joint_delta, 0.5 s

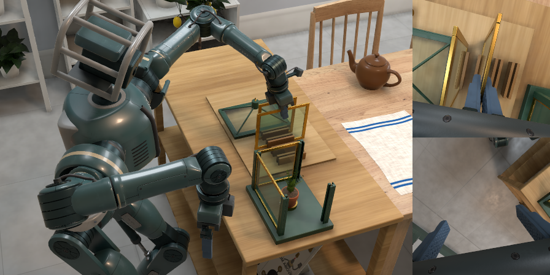R joints -13 128 31 104 -50 93 -150, 380 -330 335, 0 0 -100, 0 100 0, 110. L joints 120 62 -125 102 -92 74 68, 496 371 143, 22 13 -97, 50 -87 0, 5. Torso joints 348. Base. Camera 522 -1129 1321, -14 74 -66, 98 19 0

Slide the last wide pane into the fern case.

R501499500501500500500500 L517501512498513525492495 B500500500
